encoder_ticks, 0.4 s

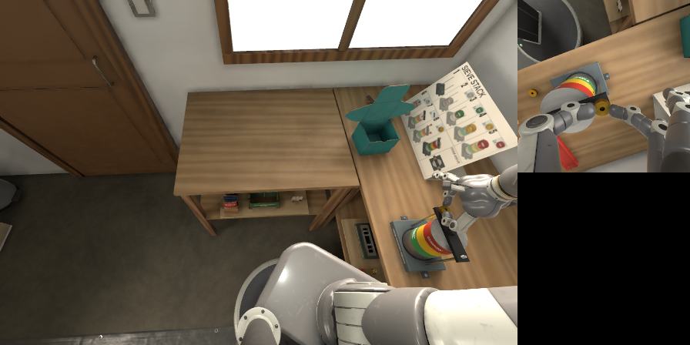R joints 61 26 42 120 -34 44 -28, 493 -184 206, 9 2 -100, 98 19 9, 20, tips 0 -25 158, 30 105 170, 0 18 161, -30 106 171. Torso joints 843. Base. Camera -4 191 874, 41 24 -88, 51 -86 0
2744,2339,2526,3416,1660,2553,1733,20,0,-25,158,30,105,170,0,18,161,-30,106,171,843,0,0,2048

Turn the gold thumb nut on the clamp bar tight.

2600,2300,2380,3424,1700,2528,2243,5,0,-16,154,30,99,174,0,1,151,-30,98,174,844,0,0,2048
